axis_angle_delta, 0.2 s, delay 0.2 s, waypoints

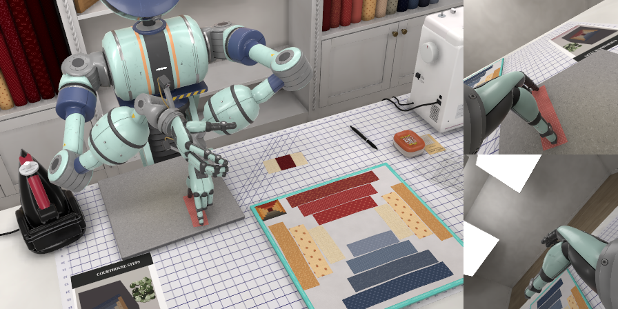R 665 18 395, 49 87 -11, 86 -50 -11, 96, tips 15 -12 123, 21 106 124, 4 106 125, -13 107 122. L 455 -29 27, -1 -17 -99, -100 2 0, 70, tips 16 12 123, 15 -104 124, 7 -43 74, -10 -40 66. Camera 1525 -243 1106, -74 23 -64, 35 93 -7

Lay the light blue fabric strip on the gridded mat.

right position: 0.0 0.1 0.0
left position: 1.0 1.2 4.0; rotation: 0.38 -0.87 0.32 0.4; gripper: 6.1; thumb: -0.1 -0.6 0.2; index: -0.1 0.7 0.2; middle: 0.0 0.0 0.1; ring: 0.0 0.0 0.0
